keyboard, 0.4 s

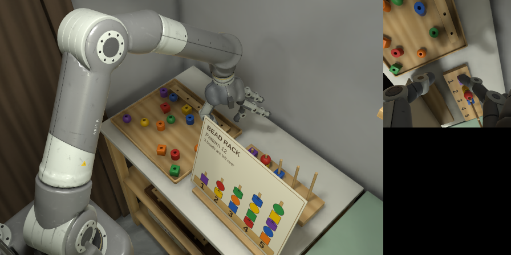R 62 953 822, 6 100 2, 96 -6 27, 49, tips 0 -37 176, 30 124 157, 0 35 178, -30 122 159. Base. Camera 1116, -4 77 64, 100 5 0

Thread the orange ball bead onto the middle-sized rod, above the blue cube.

> a72 f21 s1 e8
